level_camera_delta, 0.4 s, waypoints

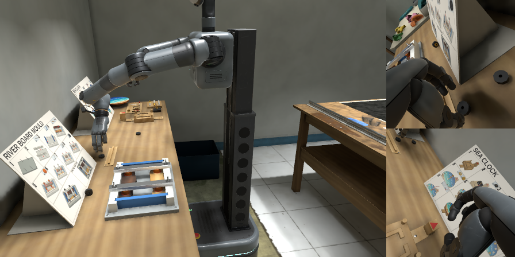R -395 376 1730, 0 100 -1, -75 -1 -67, 11, tips 17 27 108, 26 65 109, 6 44 75, -13 40 66. L -445 529 1161, -1 100 1, -15 -1 99, 44, tips 17 -17 124, 26 -77 125, 6 -77 125, -13 -40 66. Base. Camera 590, -1 36 93, 100 2 0

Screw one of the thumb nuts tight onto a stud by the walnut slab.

R500500500500500500501t500500500i501501500m500500500r500500500 L501543498499500500500t500500500i500500500m500500500r500500500 B500500500
